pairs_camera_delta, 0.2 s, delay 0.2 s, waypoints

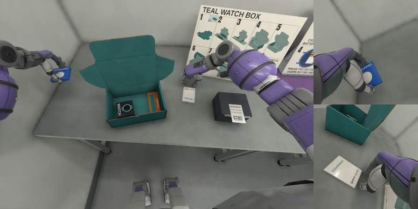R 168 -108 666, 1 49 87, -98 -16 10, 14, tips 15 26 124, 15 67 125, 6 43 73, -10 40 66. L -410 -135 550, 8 46 89, 22 86 -46, 65, tips 15 -6 124, 24 -85 126, 6 -86 125, -10 -43 56. Base. Head -6 60. Camera 1389, 0 -50 -87

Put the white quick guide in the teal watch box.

R: position x=+0 y=+4 z=+0 rotation rx=-0.9 ry=-0.1 rz=-0.2 grip=+1 thumb thumb_x=+0 thumb_y=-1 thumb_z=+0 index index_x=-1 index_y=+3 index_z=+1 middle middle_x=-1 middle_y=+0 middle_z=+0 ring ring_x=+0 ring_y=+0 ring_z=+0 | L: position x=+0 y=+0 z=+0 rotation rx=+0.0 ry=-0.2 rz=-0.5 grip=-14 thumb thumb_x=+1 thumb_y=-18 thumb_z=-1 index index_x=-1 index_y=+9 index_z=+0 middle middle_x=-1 middle_y=+9 middle_z=-1 ring ring_x=+0 ring_y=+1 ring_z=+1 | base forward=-1 left=+0 turn_left=+0.0 | head pan=-0.1 tilt=-0.2
